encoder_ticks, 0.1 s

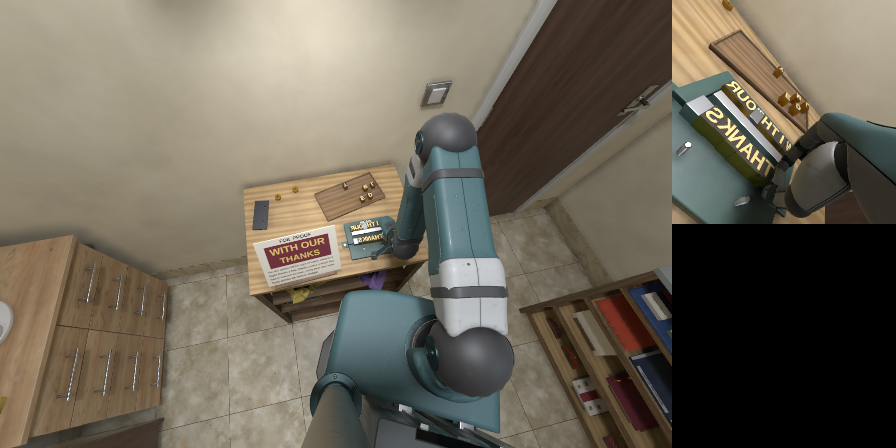R joints -15 69 126 -56 -12, 448 112 38, 12 -10 -99, 91 42 7, 9, tips 15 29 124, 15 62 125, 6 44 63. Torso joints 879. Base. Head 14 63. Camera 1 188 950, 44 11 -89, 24 -97 0
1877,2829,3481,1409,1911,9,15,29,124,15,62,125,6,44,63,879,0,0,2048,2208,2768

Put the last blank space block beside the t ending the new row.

1879,2842,3472,1406,1909,0,17,38,122,16,54,123,6,45,63,879,0,0,2048,2207,2767
